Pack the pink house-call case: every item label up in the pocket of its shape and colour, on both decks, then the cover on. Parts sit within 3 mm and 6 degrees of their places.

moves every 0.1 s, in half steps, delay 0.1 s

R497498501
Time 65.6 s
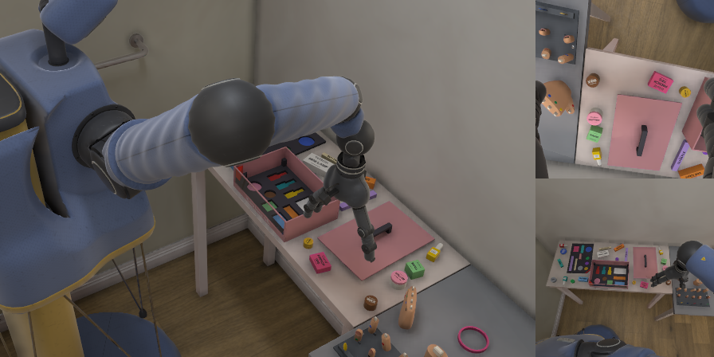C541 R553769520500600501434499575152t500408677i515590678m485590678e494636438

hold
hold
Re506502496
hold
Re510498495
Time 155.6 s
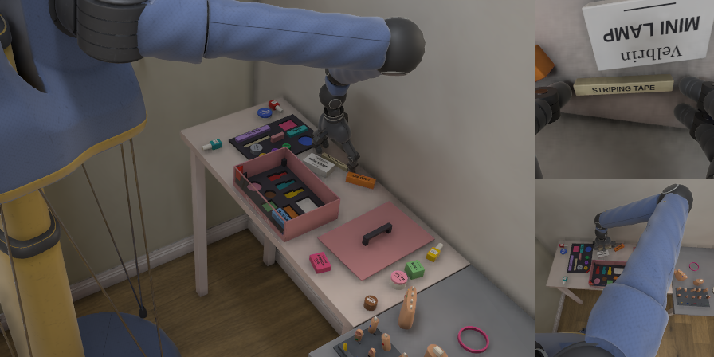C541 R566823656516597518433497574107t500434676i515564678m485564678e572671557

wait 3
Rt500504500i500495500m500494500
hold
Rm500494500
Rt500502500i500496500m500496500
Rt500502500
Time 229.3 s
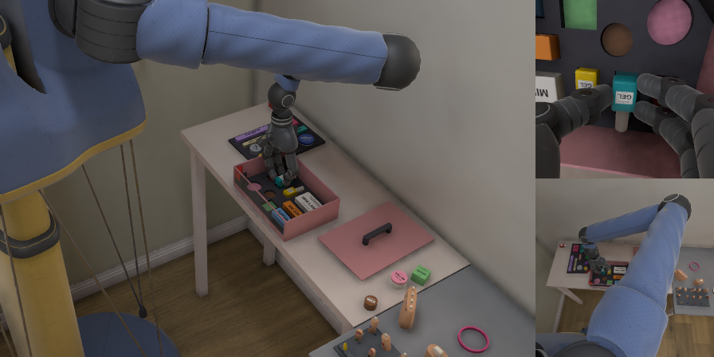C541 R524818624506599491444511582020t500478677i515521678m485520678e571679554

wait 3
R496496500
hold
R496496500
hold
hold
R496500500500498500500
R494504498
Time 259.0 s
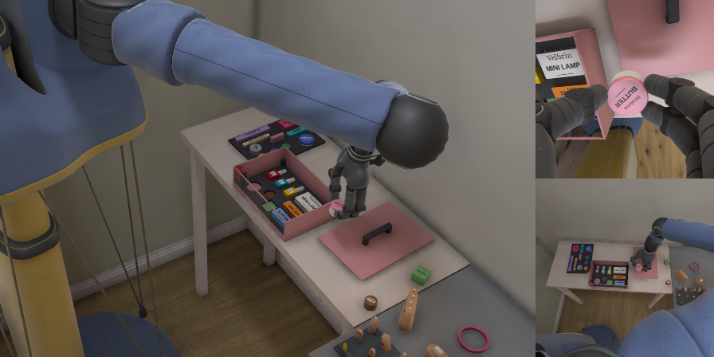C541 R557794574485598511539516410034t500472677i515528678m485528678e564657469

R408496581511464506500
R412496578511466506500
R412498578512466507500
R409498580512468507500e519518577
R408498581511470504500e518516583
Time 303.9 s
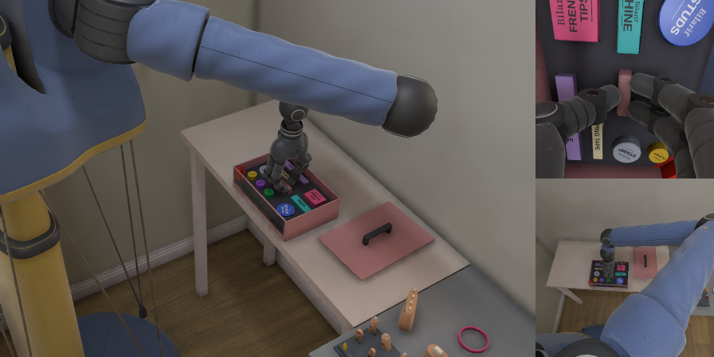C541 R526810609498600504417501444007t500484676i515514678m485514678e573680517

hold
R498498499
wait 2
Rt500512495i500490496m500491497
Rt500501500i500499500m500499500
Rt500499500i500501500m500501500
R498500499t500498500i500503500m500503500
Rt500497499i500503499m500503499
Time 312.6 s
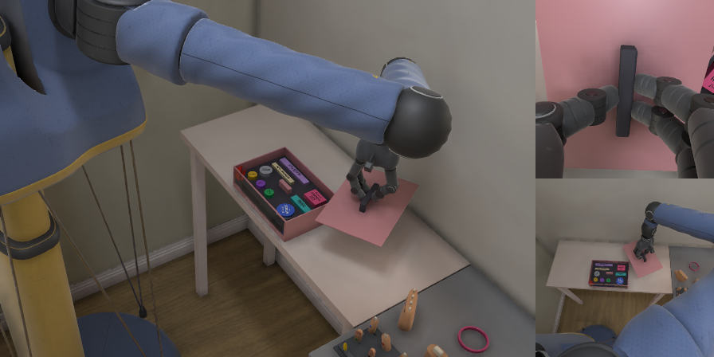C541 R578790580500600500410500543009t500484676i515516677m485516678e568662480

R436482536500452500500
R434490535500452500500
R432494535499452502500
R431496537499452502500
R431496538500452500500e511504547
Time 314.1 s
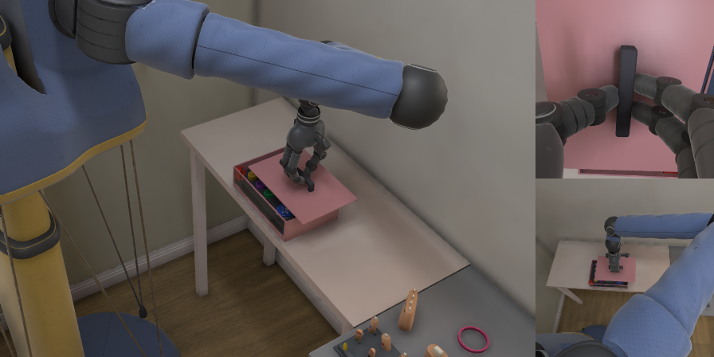C541 R537797603500600500418500442009t500484676i515516677m485516678e574670511

hold
R485496507
R471496515498500499500e502502529
R463496520496500499500e503500550
R458496523494500498500e502508554
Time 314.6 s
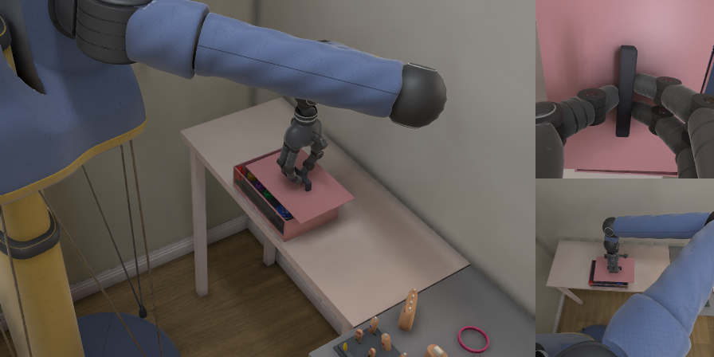C541 R533797605500600499418499442009t500484676i515516677m485516678e575670518

R461496518e499508542
R472498513498500499500e499506527
R485504505
R493508502
R496508500
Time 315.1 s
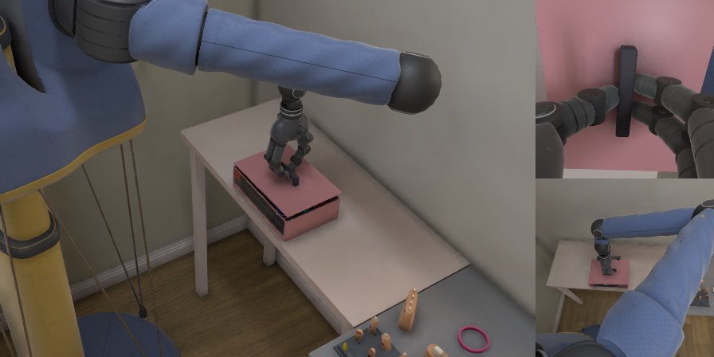C541 R526798608501600496418499442009t500484676i515516677m485516678e575673525

R495504502
R494500504
R493498506
R494498504
R495500502501500503500
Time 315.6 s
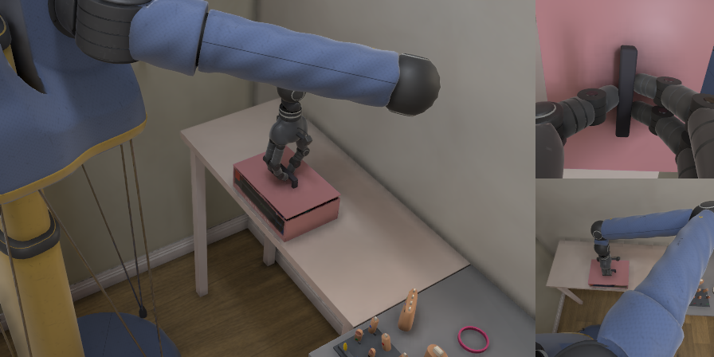C541 R525800609501600496418498442009t500484676i515516677m485516678e575674526

R497502501503500503500
R497504501
R497502501502500501500
R497500501502500501500
R497500501502500501500
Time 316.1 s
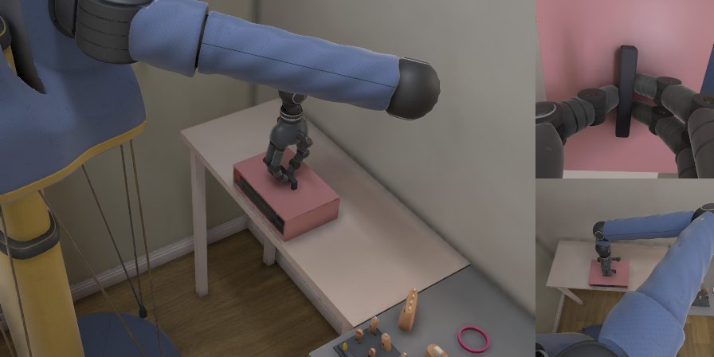C541 R525801609499600498418498442009t500484675i515516677m485516678e574675524

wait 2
R497500501t500511496i500491497m500490497
Rt500501500i500499500m500499500
Rt500499500i500501500m500501500
Rt500498500i500503500m500503500
Rt500497499i500504499m500504499
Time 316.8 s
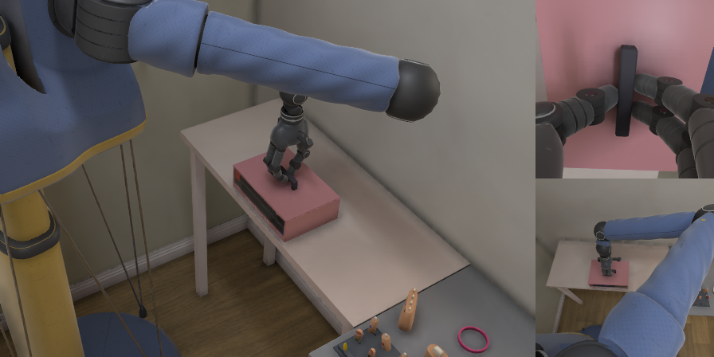C541 R525801609498600499418498442013t500482676i515518678m485518678e574675523

Rt500492500i500508500m500508500
Rt500484500i500514500m500514500
Rt500487501
hold
hold
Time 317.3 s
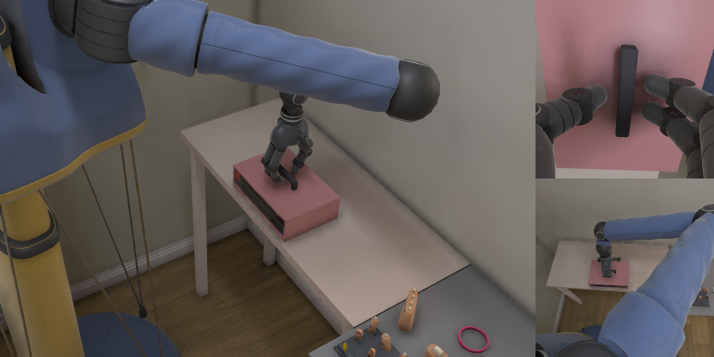C541 R525802609498600499418498442042t500467676i515532678m485531678e574675523

Rt500499500
Rt500499500
R496488500
R496472500
R497450501
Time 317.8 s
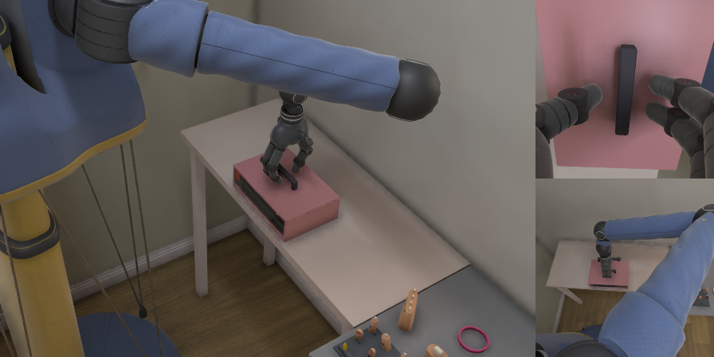C541 R525799609499600499418498442045t500466677i515533678m485533678e575674523

R497428501
R497414501e509448488
R496410500
R496424500e506448496
R497446501e506442500
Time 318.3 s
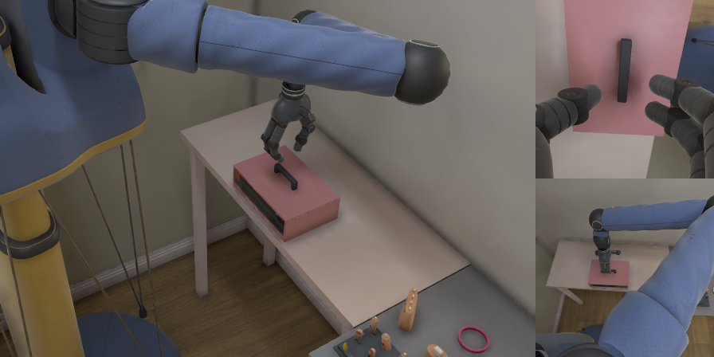C541 R525778609499600499418499442045t500466677i515533678m485533678e576660521

R497468501e502458505
Re501484496
R497496501
hold
hold
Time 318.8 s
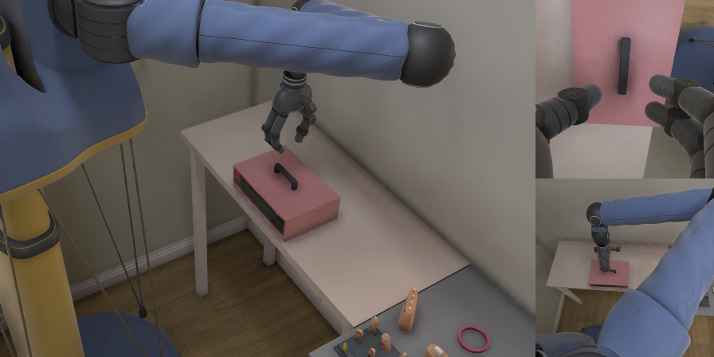C541 R525774609498600499418498442045t500466677i515533678m485533678e577655522

hold
hold
R496498500
hold
hold
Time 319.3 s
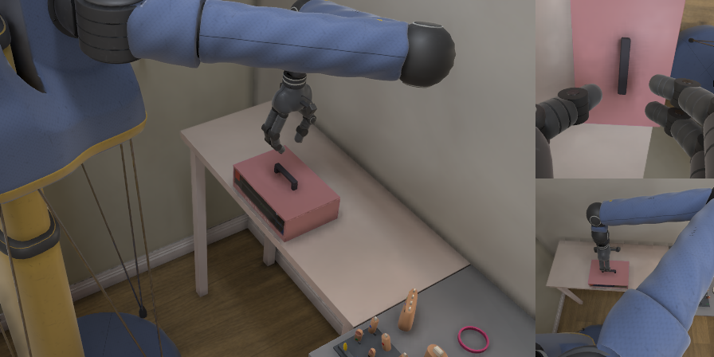C541 R525774609499600499418498442045t500466677i515533678m485533678e577655522

hold
hold
hold
hold
hold
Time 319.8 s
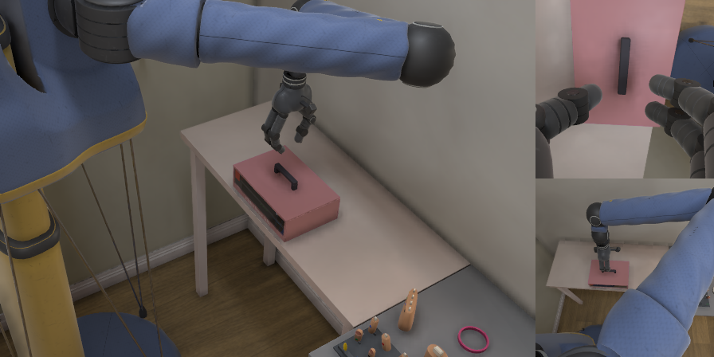C541 R525774609499600499418498442045t500466677i515533678m485533678e577655522

done
